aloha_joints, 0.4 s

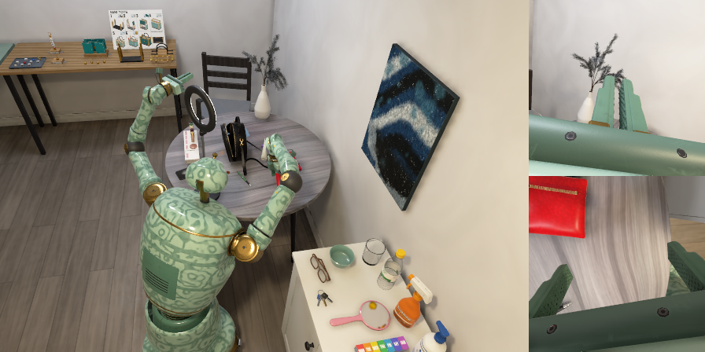R joints 152 9 -121 70 -93 114 45, 647 -109 113, -4 -21 -98, -56 -81 20, 110. L joints 132 65 -39 94 -128 69 0, 630 408 519, 97 -19 15, -20 -98 3, 8. Torso joints 47. Base. Camera -505 -682 1306, 64 36 -68, 53 -84 5
[2.306, 1.138, -0.689, 1.641, -2.229, 1.212, 0.001, 0.07, 2.653, 0.158, -2.107, 1.218, -1.627, 1.994, 0.787, 1.00, 0.047, 0.000, 0.000, 0.000]

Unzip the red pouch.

[2.305, 1.139, -0.688, 1.641, -2.228, 1.211, 0.000, 0.08, 2.652, 0.157, -2.107, 1.216, -1.627, 1.994, 0.787, 1.00, 0.047, 0.025, -0.006, 0.010]
